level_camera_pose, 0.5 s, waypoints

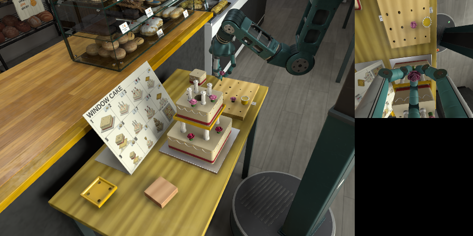R 143 564 920, 3 100 -4, 41 -5 -91, 11, tips 0 -13 151, 11 6 152, -14 8 151. Base. Camera 782, -5 65 76, 100 7 0
R536641480503600496541495409011t500500500i500500500m500500500 B500500500

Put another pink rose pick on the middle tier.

R520632459504600493553492416000t500504498i494496497m506496497
